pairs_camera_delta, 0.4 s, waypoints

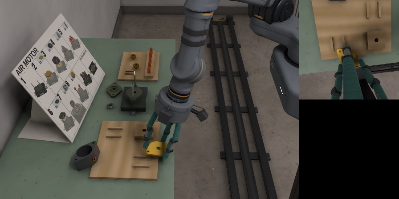R 28 142 1211, -25 77 59, -54 -61 57, 62. Base. Camera 874, -2 -80 -60

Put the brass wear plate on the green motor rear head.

position x=-19 y=-61 z=+36 rotation rx=-4.8 ry=+25.4 rz=+15.9 grip=-9
